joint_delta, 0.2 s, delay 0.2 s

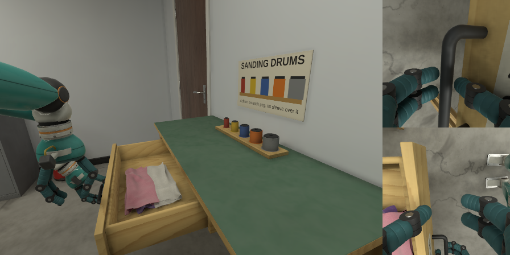R joints 105 53 -89 104 -84 75 71, 463 -108 899, 0 0 -100, -100 -1 0, 32, tips 0 -25 145, 12 24 146, -12 24 146. L joints 68 47 -81 113 -155 76 92, 479 116 736, 53 0 -85, 85 0 53, 16, tips 0 17 145, 12 -16 147, -12 -16 146. Torso joints 452. Base. Camera 618 -556 1160, 31 91 -28, 94 -34 -5

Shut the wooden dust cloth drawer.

R500500500500500500500499t500499500i500500500m500500500 L500500500500500500500487t500494500i500508500m500507500 B500500500
